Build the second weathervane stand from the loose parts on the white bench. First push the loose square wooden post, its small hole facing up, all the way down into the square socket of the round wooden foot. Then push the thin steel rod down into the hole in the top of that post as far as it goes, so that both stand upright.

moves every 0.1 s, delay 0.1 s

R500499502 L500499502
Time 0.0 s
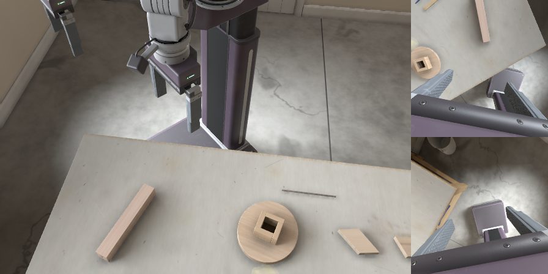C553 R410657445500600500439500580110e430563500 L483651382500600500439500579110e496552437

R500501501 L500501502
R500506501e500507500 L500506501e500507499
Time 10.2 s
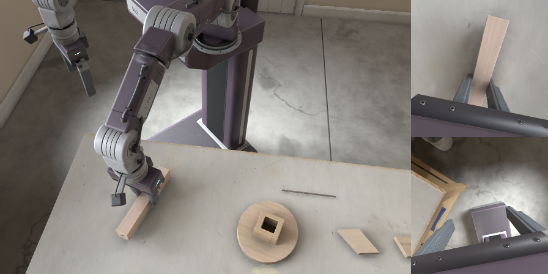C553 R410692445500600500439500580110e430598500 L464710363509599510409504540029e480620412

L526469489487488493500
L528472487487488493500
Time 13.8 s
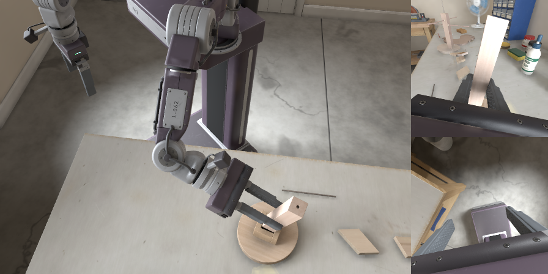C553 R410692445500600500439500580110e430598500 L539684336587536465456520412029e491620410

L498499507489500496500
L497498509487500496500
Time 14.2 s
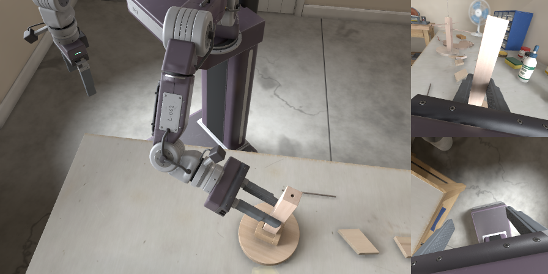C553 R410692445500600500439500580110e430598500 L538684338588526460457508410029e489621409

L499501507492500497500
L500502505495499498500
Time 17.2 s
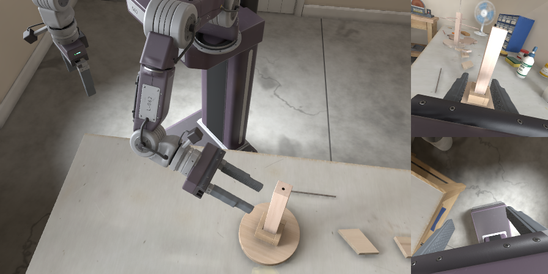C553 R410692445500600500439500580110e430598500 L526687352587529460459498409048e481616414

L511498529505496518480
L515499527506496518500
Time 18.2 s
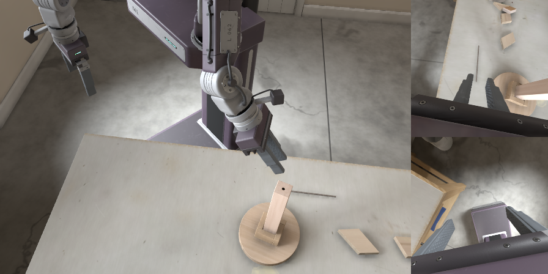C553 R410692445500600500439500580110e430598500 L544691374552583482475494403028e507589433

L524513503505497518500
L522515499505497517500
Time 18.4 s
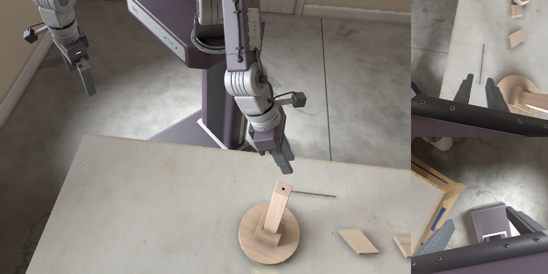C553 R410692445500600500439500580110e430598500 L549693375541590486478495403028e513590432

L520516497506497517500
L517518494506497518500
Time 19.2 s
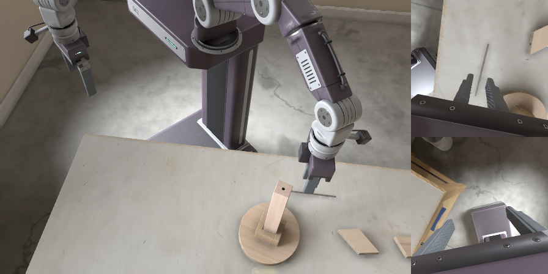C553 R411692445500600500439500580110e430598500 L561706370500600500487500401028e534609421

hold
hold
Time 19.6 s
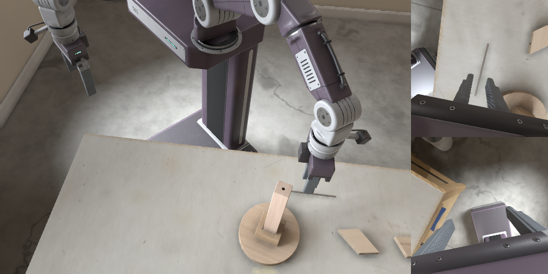C553 R410692445500600500439500580110e430598500 L561706370500600500487500401028e534609421

L500499500
hold
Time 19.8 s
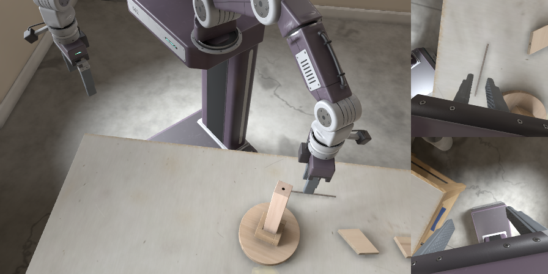C553 R411692445500600500439500580110e430598500 L561706370500600500487500401028e534609421

hold
hold
L499509502
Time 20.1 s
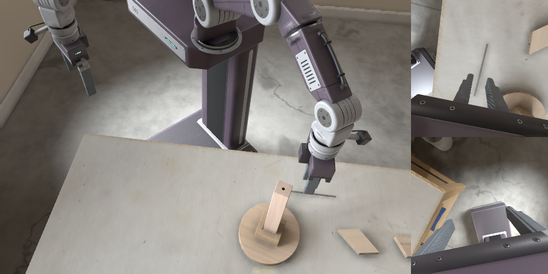C553 R410692445500600500439500580110e430598500 L561706370500600500487500401028e534609421

L498517502
L499519501
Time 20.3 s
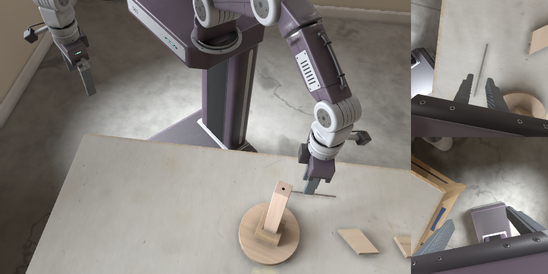C553 R410692445500600500439500580110e430598500 L561707370500600500487500401028e534610420

L500516500
L500511501
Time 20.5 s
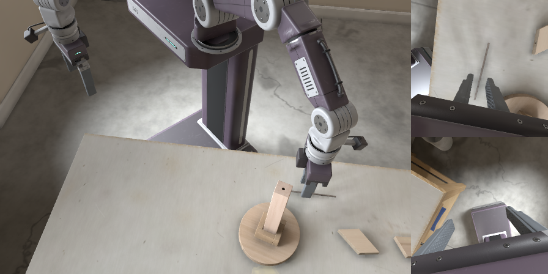C553 R410692445500600500439500580110e430598500 L561712370500600500487500401028e535612419

L500506501
hold
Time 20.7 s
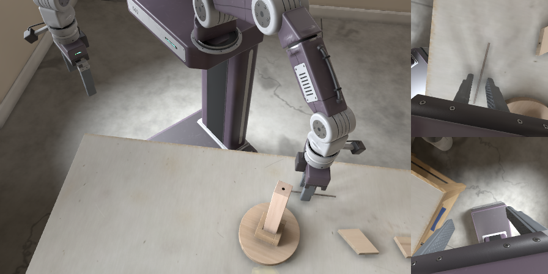C553 R410692445500600500439500580110e430598500 L561715370500600500487500401028e535613419

hold
L499500501500500501472
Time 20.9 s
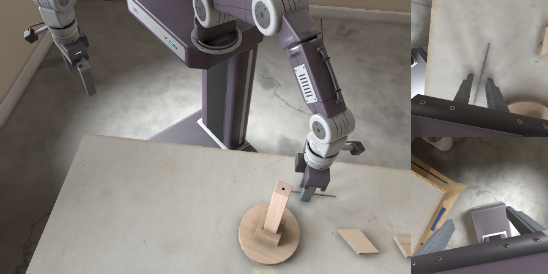C553 R410692445500600500439500580110e430598500 L561715370500600500487500401028e535614418

hold
L500500501500500500500
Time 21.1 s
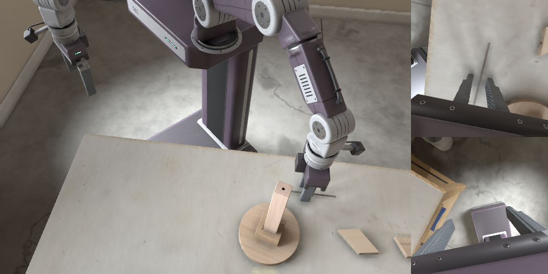C553 R410692445500600500439500580110e430598500 L561715370500600500487500401028e535614418

hold
hold
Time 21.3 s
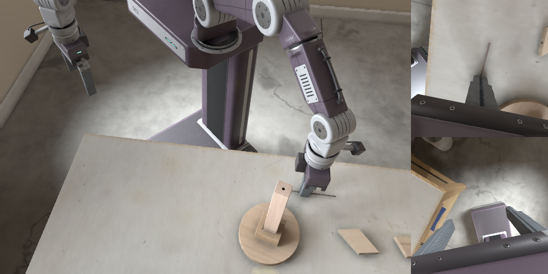C553 R411692445500600500439500580110e430598500 L561715370500600500487500401003e535614418

hold
hold
hold
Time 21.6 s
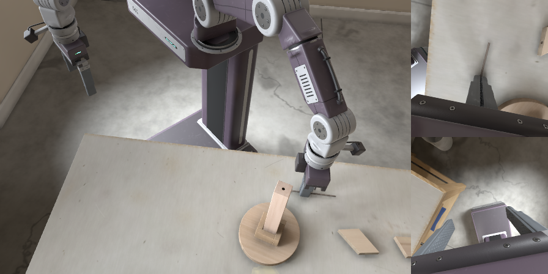C553 R410692445500600500439500580110e430598500 L561715370500600500487500401003e535614418

L499486500499500495500
L499470500498500490500
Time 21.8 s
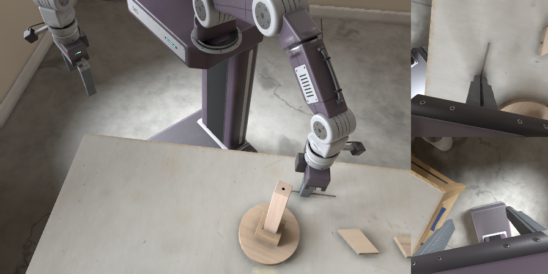C553 R410692445500600500439500580110e430598500 L561715370500600500487500401003e535614418

L498456499498500487500
L497449497498500485500
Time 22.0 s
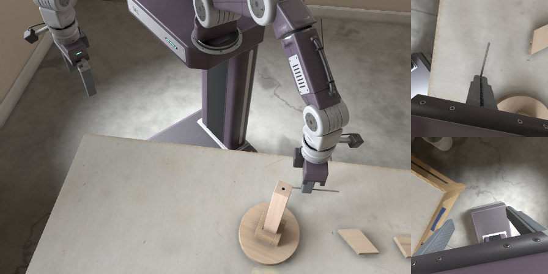C553 R411692445500600500439500580110e430598500 L561708369509600498487499401003e532609420

L497446494499500483500
L496447491499500483500
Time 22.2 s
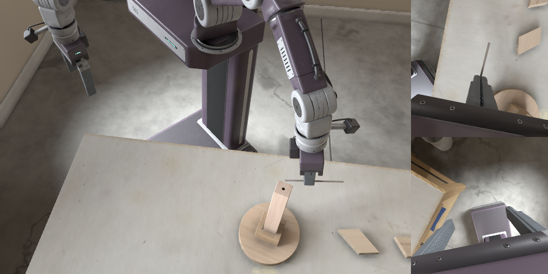C553 R410692445500600500439500580110e430598500 L560696368521598496487499401003e527602423

L495448488498499483500
L494448486498500483500
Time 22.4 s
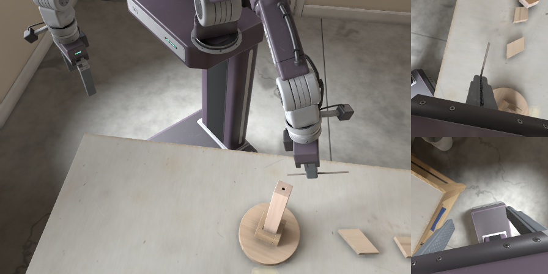C553 R410692445500600500439500580110e430598500 L559685366533594495487500401003e521597425

L493448484498500482500
L491449482498500482500
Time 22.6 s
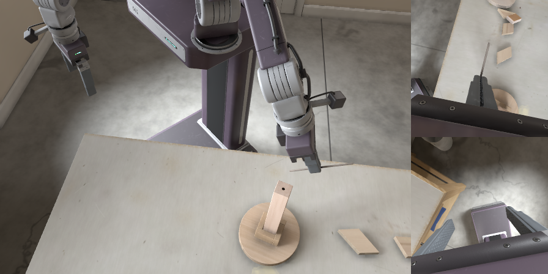C553 R410692445500600500439500580110e430598500 L558674362544589494487500401003e516595427

L489451479497500482500
L487454476497500482500
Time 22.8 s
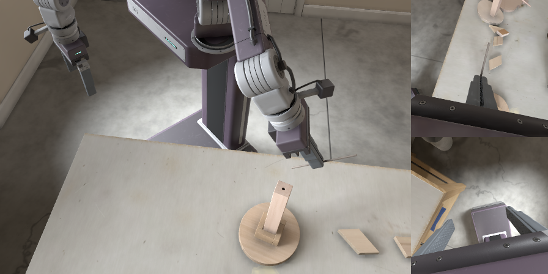C553 R410692445500600500439500580110e430598500 L556663358556583493487500401003e512594426

L484459471498500481500
L481467468498500482500
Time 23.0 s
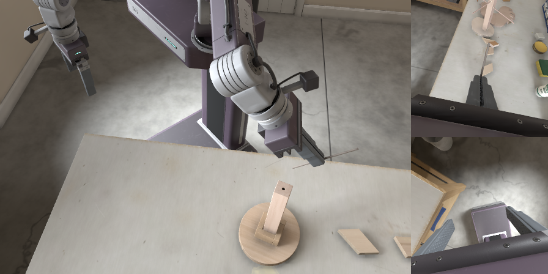C553 R410692445500600500439500580110e430598500 L553653353566575491487499401003e507596424

L480482471498500485500
L482496479499500488500
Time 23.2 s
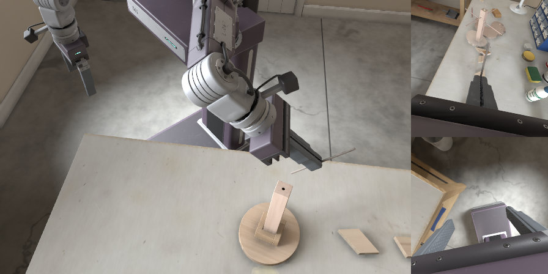C553 R410692445500600500439500580110e430598500 L549647345575566490487500401003e503603418

L490501489499500493500
L497501498
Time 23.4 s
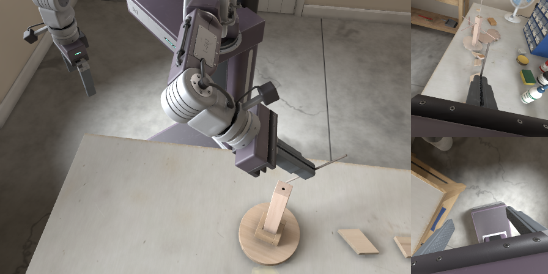C553 R410692445500600500439500580110e430598500 L545647341579560490487500401003e499612412

hold
hold
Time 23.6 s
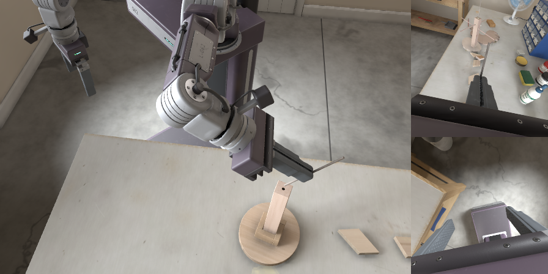C553 R410692445500600500439500580110e430598500 L545647341580559490488500401003e498614411

hold
hold
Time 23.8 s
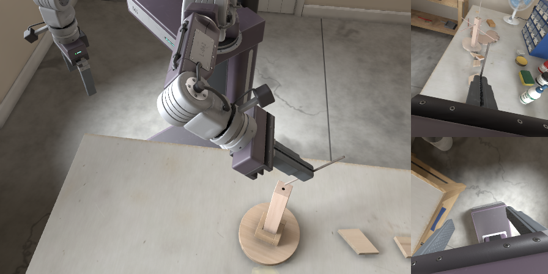C553 R410692445500600500439500580110e430598500 L545647341580559490487499401003e498614411

L500501502
hold
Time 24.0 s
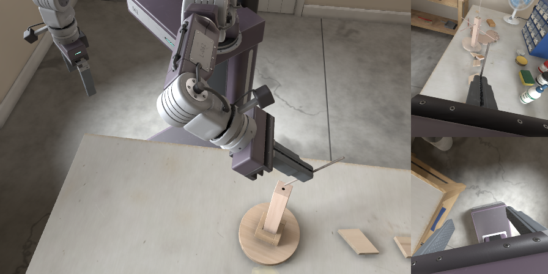C553 R410692445500600500439500580110e430598500 L545647341580559490487500401003e498614411

L500499503
hold
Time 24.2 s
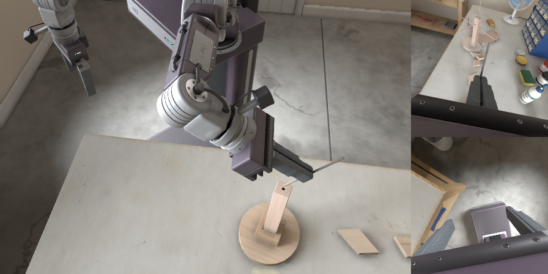C553 R410692445500600500439500580110e430598500 L545648341580559490487500401003e498613411

hold
hold
L500504501
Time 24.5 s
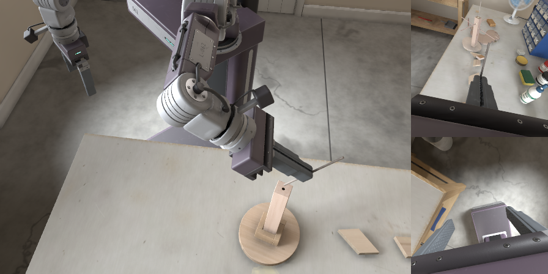C553 R410692445500600500439500580110e430598500 L545648341580559490487500401003e498613412

L500508501500500499500
L500508502
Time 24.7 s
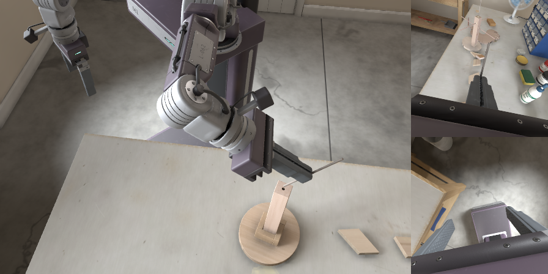C553 R410692445500600500439500580110e430598500 L545649341580559490487500401003e498613411

L499504502500500498500
L499501502499500495500
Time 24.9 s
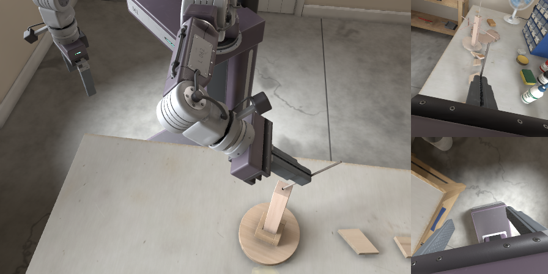C553 R410692445500600500439500580110e430598500 L545651341581558490487500401003e497613411

L498499503499500491500
L496497503498500487500
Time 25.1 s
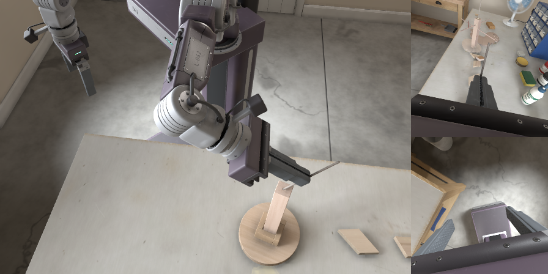C553 R410692445500600500439500580110e430598500 L544651341583554490487500401003e497613412

L494497503498500484500
L492497503498500483500
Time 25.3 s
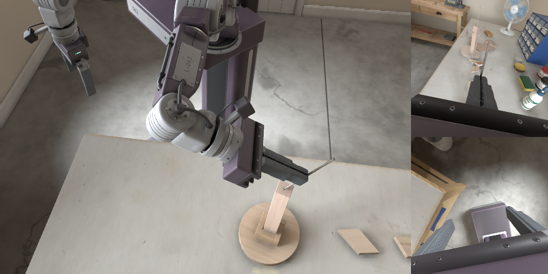C553 R410692445500600500439500580110e430598500 L543651341588545489487500401003e495614412

L492497503498500482500
L493497503497500482500
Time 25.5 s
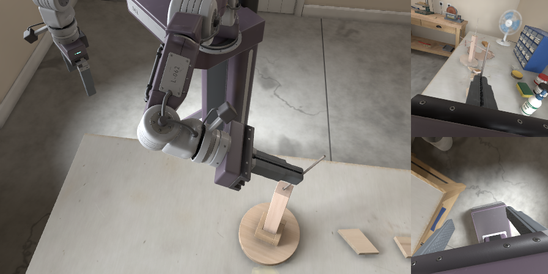C553 R410692445500600500439500580110e430598500 L541650341594533488487500401003e492615411

L492497503497500482500
L492497503497500482500
